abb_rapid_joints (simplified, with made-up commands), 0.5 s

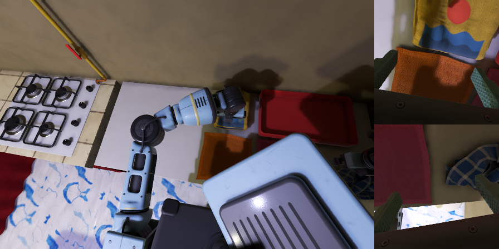R joints 139 81 -103 114 95 -96 27, 420 -435 178, 0 -1 -100, 11 -99 1, 110. L joints 124 10 -92 76 91 -88 67, 570 9 158, 9 0 -100, 0 -100 0, 110. Torso joints 382. Base. Camera 250 61 898, 33 16 -93, 16 -98 -11
T_ROB_R: MoveAbsJ [139.0,80.9,-102.7,114.2,95.4,-95.5,26.9], v10, fine, tool0;
T_ROB_R: g_MoveTo 109.5;
T_ROB_L: MoveAbsJ [124.1,9.5,-92.1,76.0,90.5,-88.1,66.6], v10, fine, tool0;
T_ROB_L: g_MoveTo 110.0;
Set_torso [381.8];
Set_base [0.0,0.0,0.0];

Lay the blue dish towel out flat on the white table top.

T_ROB_R: MoveAbsJ [136.5,92.2,-101.3,112.3,91.5,-96.5,18.8], v200, fine, tool0;
Set_base [-0.1,0.1,0.0];
